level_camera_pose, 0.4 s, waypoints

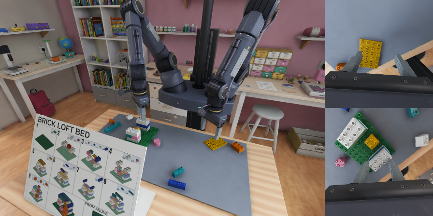R -110 450 687, 0 100 1, -46 -1 89, 45. L 222 487 590, -1 100 0, -53 0 85, 77. Base. Camera 557, 0 51 86, 100 0 0
R472613422500600501454499589045 L556622398499600500447500585077 B500500500

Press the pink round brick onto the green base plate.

R489620399500600500454500589045 L564625395500600500452500588077
